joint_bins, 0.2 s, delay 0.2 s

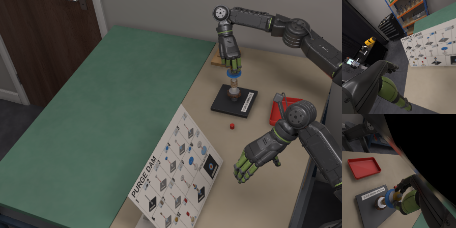R joints 123 67 -123 40 135 -114 -109, 396 -561 193, 1 1 -100, 1 100 1, 20, tips 15 29 124, 24 67 126, 6 62 124, -10 43 56, -22 42 51. L joints 114 22 -70 81 -104 103 -124, 525 75 365, 0 0 -100, -100 0 0, 96, tips 15 12 123, 21 -106 124, 4 -106 125, -13 -107 122, -28 -104 102. Torso joints 397. Base. Camera 838 887 1459, -8 -71 -70, -97 21 -10

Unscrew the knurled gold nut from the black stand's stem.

137 139 130 144 124 143 156 72 128 123 128 128 132 128 128 131 128 128 128 128 128 128 128 128 128 128 128 128 128 128 255 128 128 128 128 128 128 128 128 128 128 128 128 128 128 128 128 128 128 128
